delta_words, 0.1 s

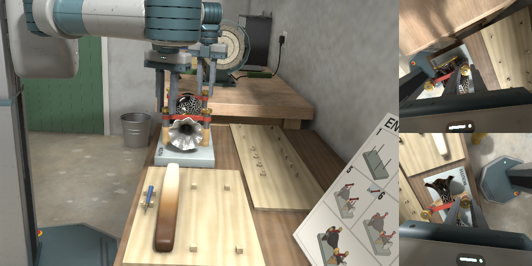R -81 298 1064, 0 100 0, -91 0 40, 29. L 36 288 1278, 0 100 0, 96 0 -27, 29. Base. Camera 1237, 2 33 94, 100 -5 0

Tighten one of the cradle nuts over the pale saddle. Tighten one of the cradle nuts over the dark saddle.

R right 0 cw 34 close 29 L right 0 cw 34 close 29 B500500500
